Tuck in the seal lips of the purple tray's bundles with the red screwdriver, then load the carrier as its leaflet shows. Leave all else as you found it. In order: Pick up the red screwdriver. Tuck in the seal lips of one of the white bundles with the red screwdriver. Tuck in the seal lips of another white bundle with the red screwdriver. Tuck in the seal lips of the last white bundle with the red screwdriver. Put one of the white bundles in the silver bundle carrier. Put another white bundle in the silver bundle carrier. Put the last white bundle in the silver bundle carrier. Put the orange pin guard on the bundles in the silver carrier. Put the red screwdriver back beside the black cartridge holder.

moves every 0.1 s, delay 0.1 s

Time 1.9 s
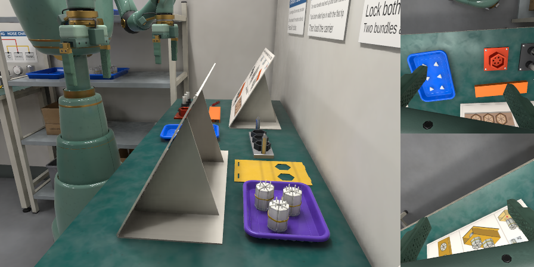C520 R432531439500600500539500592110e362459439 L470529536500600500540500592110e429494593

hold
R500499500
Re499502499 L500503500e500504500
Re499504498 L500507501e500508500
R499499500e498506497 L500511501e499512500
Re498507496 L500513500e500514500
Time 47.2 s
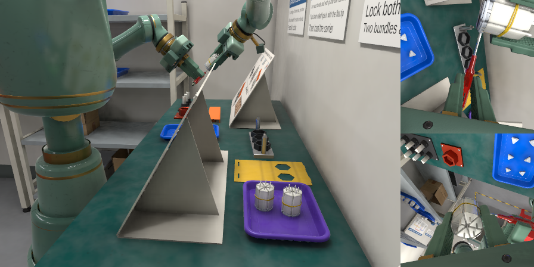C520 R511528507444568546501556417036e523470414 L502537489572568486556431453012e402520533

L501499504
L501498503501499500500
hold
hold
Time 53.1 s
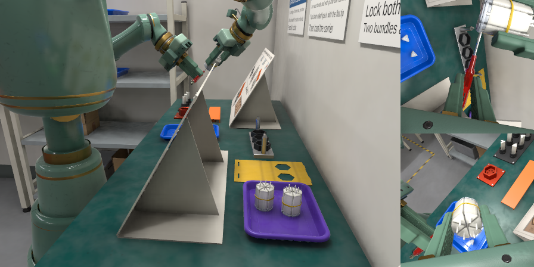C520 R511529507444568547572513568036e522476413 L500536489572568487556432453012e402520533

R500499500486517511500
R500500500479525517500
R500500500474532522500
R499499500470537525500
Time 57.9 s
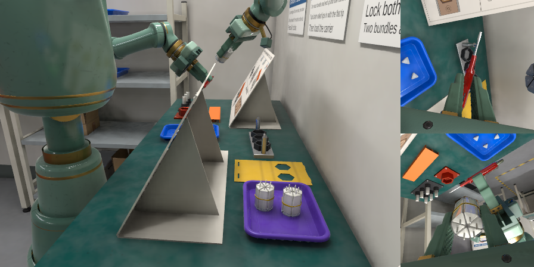C520 R521520498445570546439504421036e526462408 L508542501572568487556432453012e404516539

R529508448496494490500
R517515442495494490500
R506520439494493490500
R501522437494493490500e493492456
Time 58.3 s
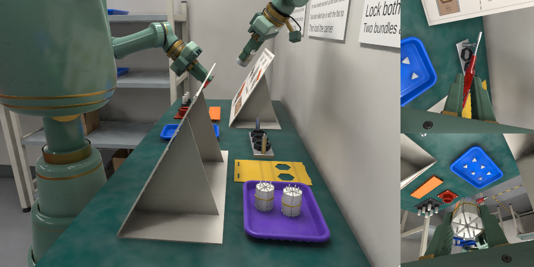C520 R534522476453580538446508416036e526457395 L508542501572568487556432453012e404516539

R500522438495493490500e491494458
R500522439495493491500e489496461
R500522437494493491500 Le499502496
R500521438494493491500
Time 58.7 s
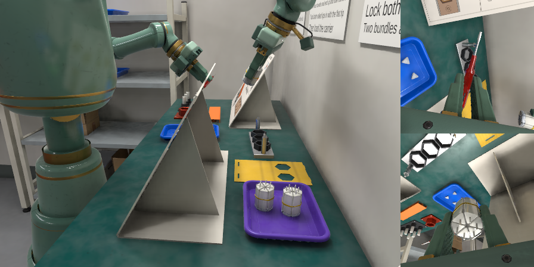C520 R534532450462588528455509411036e522455377 L508542501572568487556432453012e404516539

R500521438495493490500
R500522438495493490500
R500521439494493490500
R501521437494493490500
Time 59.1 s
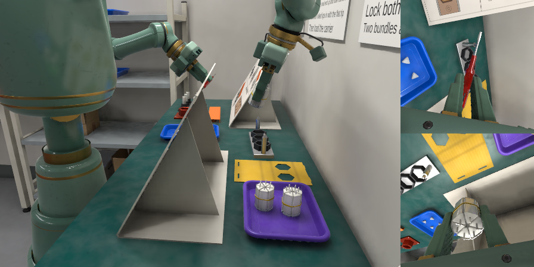C520 R535541424473594518465508407036e514455360 L508542501572568487556432453012e404517538

R501521438495494491500
R501521439495494491500
R501521439494494490500
R501521439494493490500
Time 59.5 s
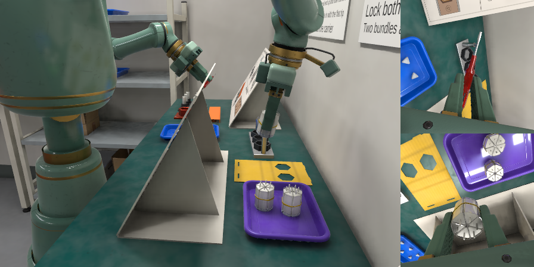C520 R535550398484598509475505403036e504456347 L508542501572568487556432453012e404517538

R501522442495494491500
R501527454496495492500
R500533467497497494500
R500539482498498497500
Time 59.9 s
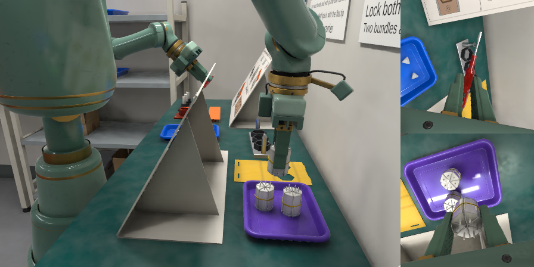C520 R535560374497600502484501401036e495457340 L508542501572568487556432453012e404517538

R501540493
R501537499e518516519
R500529500500500499500e513516515
R498520500
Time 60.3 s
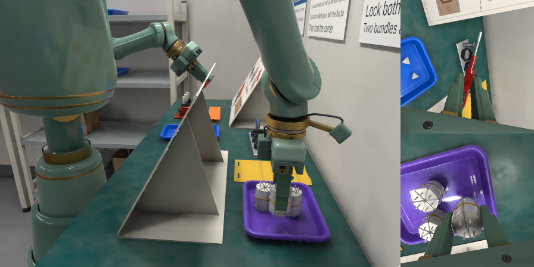C520 R536577369499600500486500401036e503462346 L508542501572568487556432453012e404517538

R500512501
R499507500 L500500500
R500503500500500500514
hold
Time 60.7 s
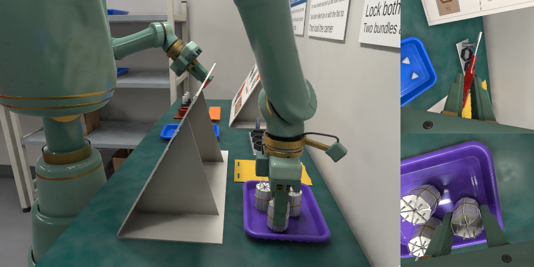C520 R536583369500600500486500401036e505465350 L508542501572568487556432453012e404517538

hold
hold
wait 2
R500495500
R499488500
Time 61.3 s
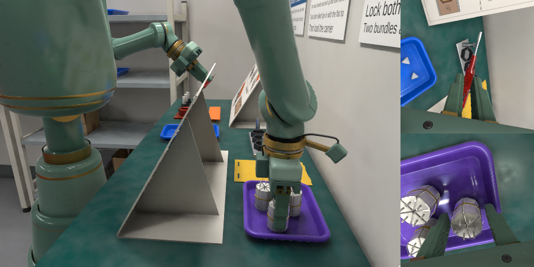C520 R536583369500600500486500401050e505466350 L508542501572568487556432453012e404517538

R499479502
R499473505500502500500
R498475513500505500500
R496482523500508500500
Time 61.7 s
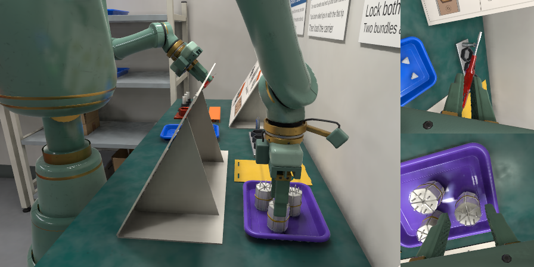C520 R535576370500600500485500401050e502461346 L508542501572568487556432453012e404517538

R494492531500511500500
R494498533500512500500
R495501526500509500500
R497501517500506500500
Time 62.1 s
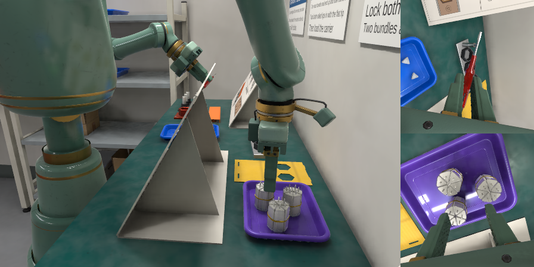C520 R533571381500600500471500404050e502461346 L508542501572568487556432453012e404517538

R498500509
hold
hold
hold
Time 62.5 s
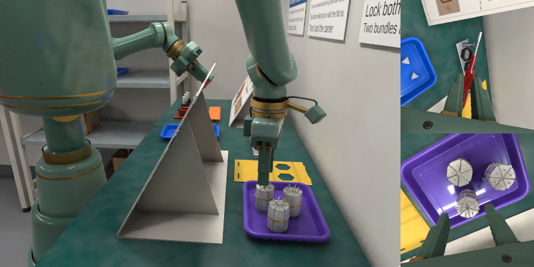C520 R533571386500600499466500406050e504462348 L508542501572568487556432453012e404517538

R500506499
R500513499
R500520500501500501500
R500522500
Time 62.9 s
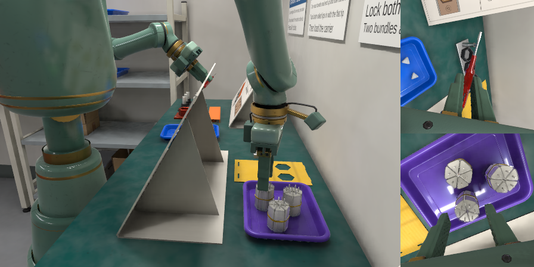C520 R533575386500600500466500406050e505463349 L508542501572568487556432453012e404517538

R499520500
R499516500
R500508500
hold
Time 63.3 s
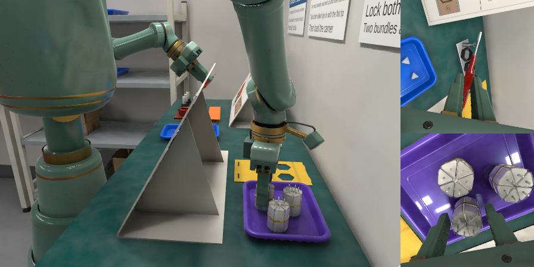C520 R533583386499600500466500406050e508468354 L508542501572568487556432453012e404517538

hold
R499499499500501499460
R499499499500501500460
R499500500500500500460
